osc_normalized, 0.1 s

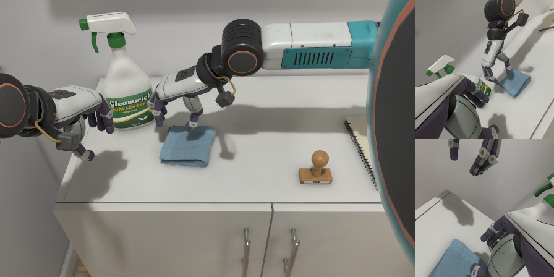R 612 -172 77, 11 8 -99, 81 57 14, 43, tips 15 19 122, 21 76 123, 4 77 123, -12 77 119, -28 79 107. L 601 -7 157, 6 -13 -99, -43 89 -14, 42, tips 15 -19 122, 21 -76 123, 4 -77 123, -12 -77 119, -27 -79 107. Camera 161 149 589, 52 -47 -71, -69 -72 -3

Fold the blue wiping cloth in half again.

[-0.048, -0.038, 0.061, 0.000, 0.000, -0.056, 0.00, 0.000, -0.018, 0.000, 0.000, 0.015, 0.001, 0.000, 0.020, 0.000, 0.002, 0.020, -0.002, -0.003, 0.019, -0.003, 0.001, -0.002, 0.000, 0.000, 0.000, 0.000, 0.09, 0.000, 0.000, 0.000, 0.000, 0.000, 0.000, 0.000, 0.000, 0.000, 0.000, 0.000, 0.000, 0.000, 0.000, 0.000]
